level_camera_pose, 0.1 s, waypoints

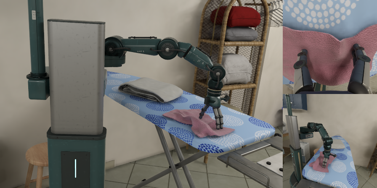R 334 467 1195, -1 100 1, 48 1 -88, 106, tips 0 -63 122, 10 62 123, -10 62 123. Camera 1385, 2 29 96, 100 -6 0
R584617549499600501548501412106t500500500i500500500m500500500

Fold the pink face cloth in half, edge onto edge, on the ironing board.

R583618549500600502548502412106i500501501
